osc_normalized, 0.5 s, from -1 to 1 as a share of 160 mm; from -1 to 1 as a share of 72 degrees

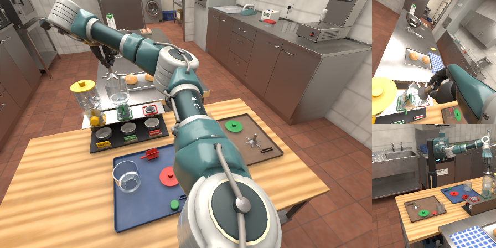R 578 -610 394, 3 -14 -99, 14 -98 14, 4, tips 15 37 124, 25 59 126, 6 54 125, -10 43 56, -22 42 51. Base. Head -71 42. Camera 81 -86 672, 24 -70 -67, -95 -32 0

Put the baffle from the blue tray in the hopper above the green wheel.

[0.017, -0.051, -0.104, -0.002, 0.011, -0.005, 1.00, 0.000, 0.000, 0.000, 0.000, 0.000, 0.000, 0.000, 0.000, 0.000, 0.000, 0.000, 0.000, 0.000, 0.000, 0.000, 0.000, 0.000, 0.000, 0.000, 0.000]
